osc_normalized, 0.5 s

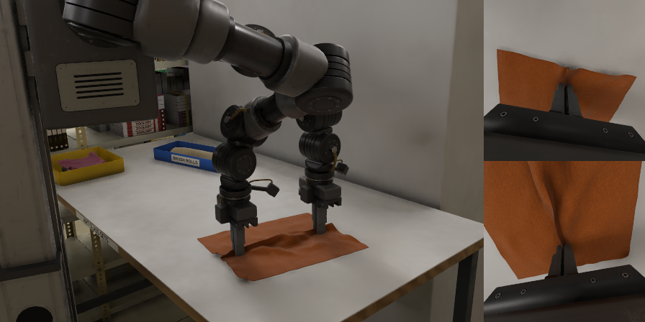R 304 -12 13, 0 0 -100, 14 -99 0, 2. L 521 16 13, 0 0 -100, 14 -99 0, 4. Base. Camera 22 -938 514, 29 91 -29, 95 -32 -4

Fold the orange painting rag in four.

[-0.003, -0.003, 0.163, 0.000, 0.000, 0.000, 1.00, 0.002, 0.001, 0.168, 0.000, 0.000, 0.000, 1.00, 0.000, 0.000, 0.000]
